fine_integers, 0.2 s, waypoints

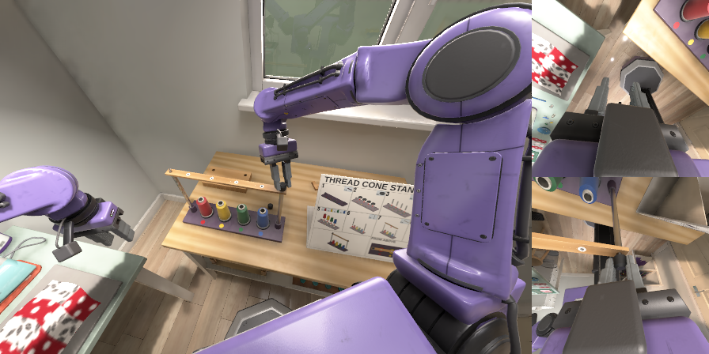R 416 -172 293, -50 0 -87, 0 -100 0, 23. L 420 283 244, 0 0 -100, -9 -100 0, 40. Base. Camera 124 -24 697, 62 -21 -76, -31 -95 0
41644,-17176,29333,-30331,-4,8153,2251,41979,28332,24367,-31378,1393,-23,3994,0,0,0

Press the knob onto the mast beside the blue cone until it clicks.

41459,-17159,28046,-30348,-130,8158,31,41992,28334,24395,-31432,1386,134,3994,1,0,3
